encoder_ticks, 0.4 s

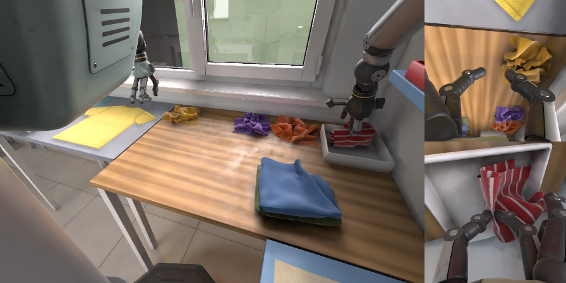R joints 83 76 -122 72 -42 -3 108, 459 -694 90, 18 -22 -96, 93 -28 24, 0, tips 0 -13 145, 23 78 145, 0 5 147, -23 84 143. L joints 93 6 -127 53 -56 27 -53, 658 93 162, -3 -10 -99, 96 -29 0, 28, tips 0 24 145, 23 -102 129, 0 -22 146, -23 -103 129. Torso joints 830. Base. Camera -160 -244 482, 81 8 -58, 6 -100 -5
2992,2913,663,2865,1573,2011,3278,0,0,-13,145,23,78,145,0,5,147,-23,84,143,3102,2119,604,2657,1407,2361,1449,28,0,24,145,23,-102,129,0,-22,146,-23,-103,129,830,0,0,2048

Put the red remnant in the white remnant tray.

2987,2915,663,2870,1578,2008,3280,0,0,17,126,23,77,146,0,-38,113,-23,89,139,3101,2119,604,2656,1407,2361,1448,28,0,24,145,23,-102,129,0,-22,146,-23,-103,129,830,0,0,2048
